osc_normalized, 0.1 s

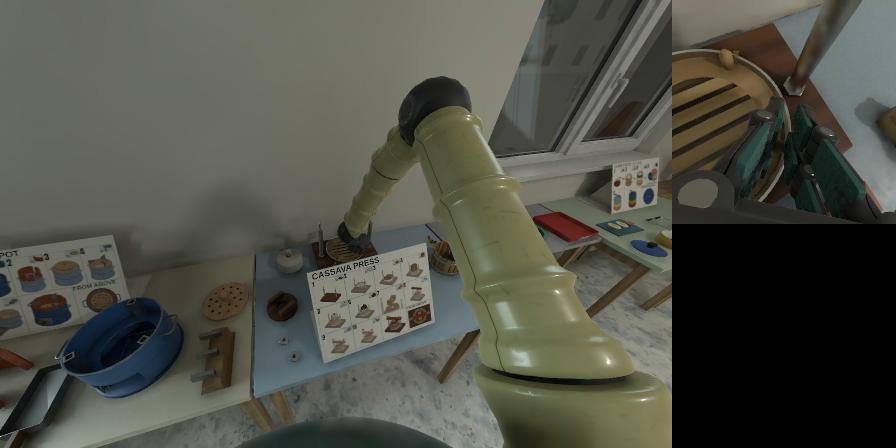R 862 -233 91, 48 -36 -80, -61 -79 0, 12. Base. Camera 137 -13 778, 79 -11 -60, -14 -99 0

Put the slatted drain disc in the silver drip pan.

[-0.003, 0.005, -0.007, -0.004, 0.003, 0.000, 0.60, 0.000, 0.000, 0.000]
